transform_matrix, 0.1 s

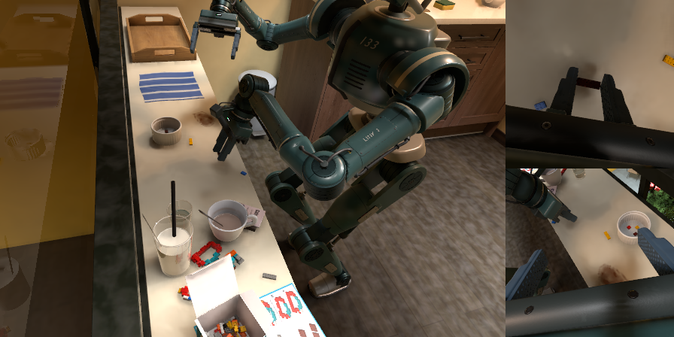R 444 -207 231, 34 75 -56, 91 -41 -1, 110. L 471 32 46, 39 4 -92, 11 -99 1, 29. Camera 665 751 666, -29 -69 -67, -95 29 10
right matrix: 0.235 0.912 0.336 0.444 0.512 -0.411 0.755 -0.207 0.826 -0.006 -0.563 0.231; gripper: 0.110
left matrix: 0.914 0.111 0.390 0.471 0.104 -0.994 0.039 0.032 0.392 0.005 -0.920 0.046; gripper: 0.029

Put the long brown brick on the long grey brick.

left matrix: 0.900 0.206 0.384 0.470 0.192 -0.979 0.076 0.056 0.392 0.005 -0.920 0.086; gripper: 0.026
